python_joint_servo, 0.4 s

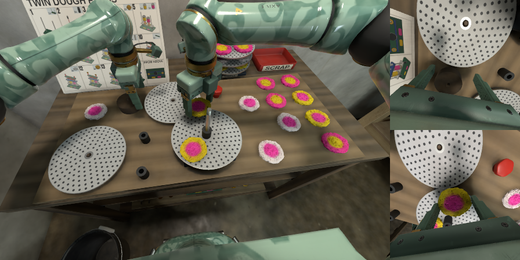R joints 113 22 -96 98 -117 104 7, 514 -59 95, 0 0 -100, 59 -80 0, 75. L joints 97 23 -78 78 121 -119 4, 608 129 70, 0 0 -100, -100 -1 0, 92. Torso joints 191. Base. Head -7 56. Camera 206 -8 430, 55 -7 -83, -12 -99 0
right.servo_j([1.966, 0.377, -1.674, 1.708, -2.034, 1.816, 0.116])
right.gripper.move(0.075)
left.servo_j([1.699, 0.409, -1.367, 1.353, 2.113, -2.078, 0.063])
left.gripper.move(0.092)
torso.move(0.191)
base.move(0.000, 0.000, 0.000)
head.move(-0.121, 0.981)

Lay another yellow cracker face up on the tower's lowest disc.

right.servo_j([1.928, 0.308, -1.679, 1.791, -2.053, 1.775, 0.126])
right.gripper.move(0.073)
left.servo_j([1.699, 0.409, -1.366, 1.352, 2.112, -2.077, 0.063])
